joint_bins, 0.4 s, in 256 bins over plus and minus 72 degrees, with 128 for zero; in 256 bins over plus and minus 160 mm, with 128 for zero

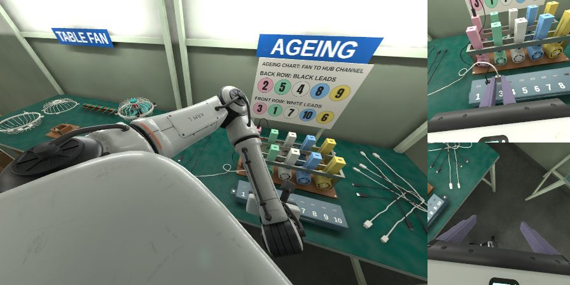R joints 148 74 -129 127 -83 92 -108, 385 -353 282, 24 -11 -97, -42 -91 0, 128. L joints 87 15 -123 120 42 -107 149, 441 170 82, 64 45 -62, 58 -82 0, 15. Torso joints 391. Base. Head 52 42. Camera 121 66 567, 45 59 -67, 79 -61 0

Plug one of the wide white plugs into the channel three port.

128 128 128 128 128 128 128 255 127 128 128 127 127 129 128 1 128 128 128 128 128 128
